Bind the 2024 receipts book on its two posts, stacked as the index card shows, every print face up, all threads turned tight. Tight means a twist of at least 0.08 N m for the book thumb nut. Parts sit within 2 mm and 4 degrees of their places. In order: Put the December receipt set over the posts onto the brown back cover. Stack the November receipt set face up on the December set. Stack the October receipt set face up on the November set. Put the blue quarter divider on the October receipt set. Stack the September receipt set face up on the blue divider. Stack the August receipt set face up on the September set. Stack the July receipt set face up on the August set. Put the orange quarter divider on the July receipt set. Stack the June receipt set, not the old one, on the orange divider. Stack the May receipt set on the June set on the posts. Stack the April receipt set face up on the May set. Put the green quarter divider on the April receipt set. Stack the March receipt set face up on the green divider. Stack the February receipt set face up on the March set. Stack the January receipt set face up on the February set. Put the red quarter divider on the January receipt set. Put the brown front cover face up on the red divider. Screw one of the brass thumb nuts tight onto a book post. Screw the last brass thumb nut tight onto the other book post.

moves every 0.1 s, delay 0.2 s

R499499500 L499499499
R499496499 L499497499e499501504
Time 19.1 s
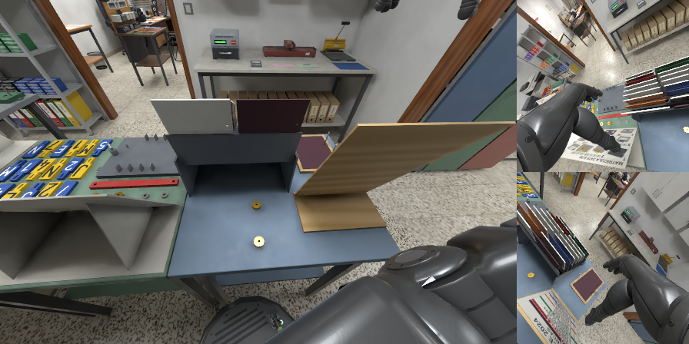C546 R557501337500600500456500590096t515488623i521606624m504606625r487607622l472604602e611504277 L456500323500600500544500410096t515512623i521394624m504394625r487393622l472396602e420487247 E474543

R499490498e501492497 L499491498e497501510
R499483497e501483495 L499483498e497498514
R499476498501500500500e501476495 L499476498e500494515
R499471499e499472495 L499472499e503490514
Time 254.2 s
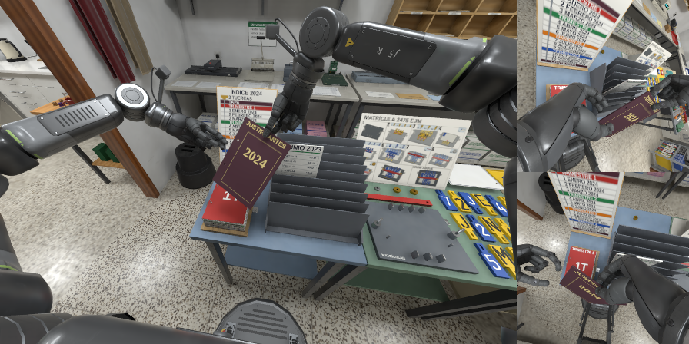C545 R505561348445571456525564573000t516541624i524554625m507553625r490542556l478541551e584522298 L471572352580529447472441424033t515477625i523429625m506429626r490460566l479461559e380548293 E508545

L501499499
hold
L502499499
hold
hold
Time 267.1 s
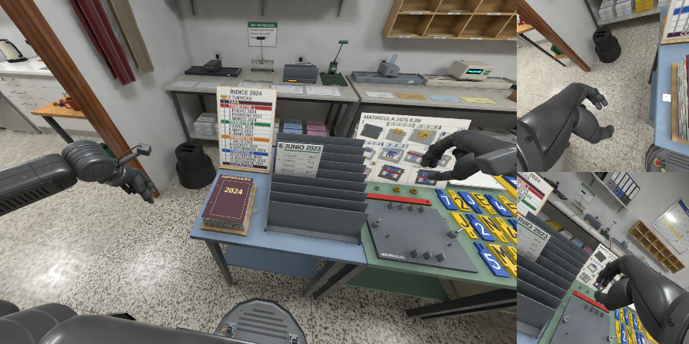C545 R593564318506594534515466593015t515532624i523561625m506562626r490540566l478539559e637550222 L407616339522596486546477414041t515481624i523425626m506425625r490460566l479461560e364554261 E508545

L465510484508515509500
L466510484507515508500
L469510485507514508500
L474508488506512506500e506511469
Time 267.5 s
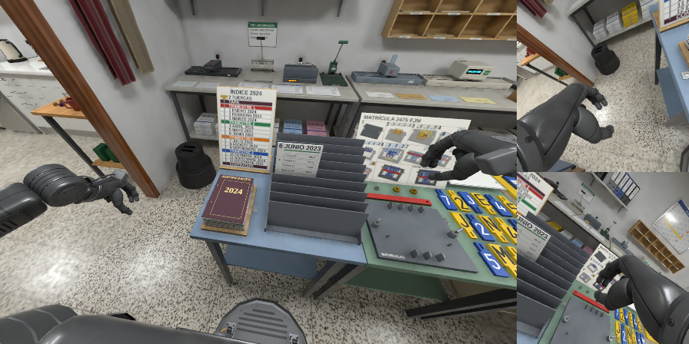C545 R593564318506594534515466593015t515532624i523561625m506562626r490540566l478539559e637550222 L392621332508599493527491404041t515481624i523425626m506425625r490460566l479461560e363561242 E508545

L481506492504509505500
L490503496
hold
L500499501500500500500
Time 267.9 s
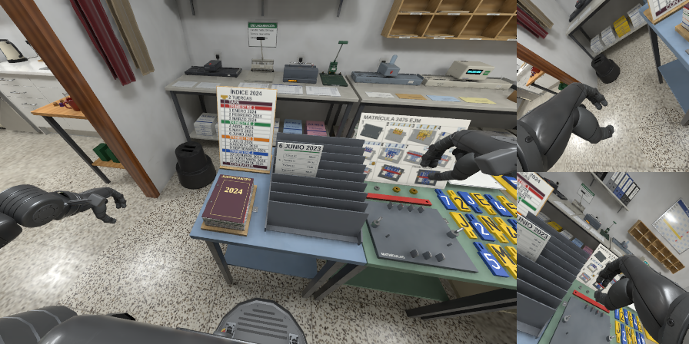C545 R593564318506594534515466593015t515532624i523561625m506562626r490540566l478539559e637550223 L382624328500600500513500401041t515481624i523425626m506425625r490460566l479461560e365565229 E508545

hold
hold
B500501499
L501500501 B499503497
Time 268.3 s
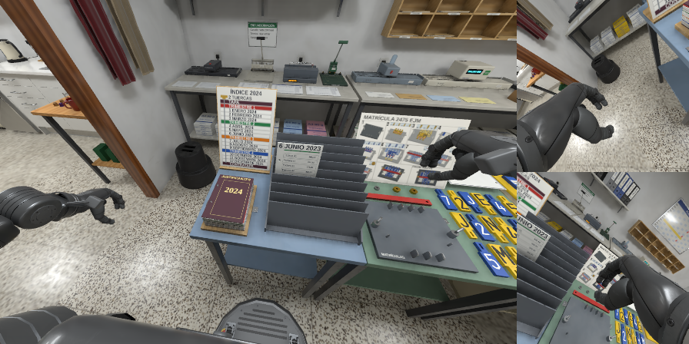C545 R593564318506594534515466593015t515532624i523561625m506562626r490540566l478539559e637550222 L381624328500600500512500401041t515481624i523425626m506425625r490460566l479461560e365566228 E508545

B498506493
B497510489
B497514485
B496518482
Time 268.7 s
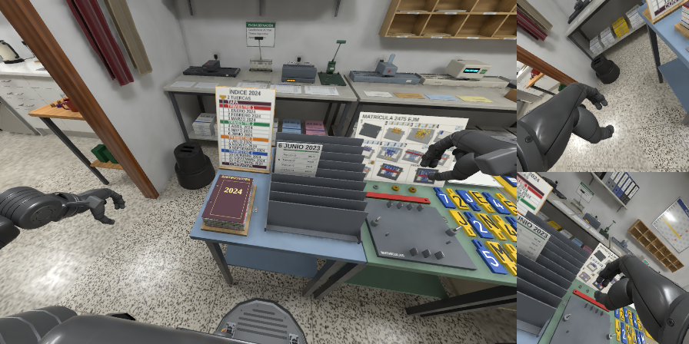C545 R593564318506594534515466593015t515532624i523561625m506562626r490540566l478539559e637550223 L381624328499600500512500401041t515481624i523425626m506425625r490460566l479461560e365566228 E508545

B495521478
B494525474
L499500501 B494528471
B493531468
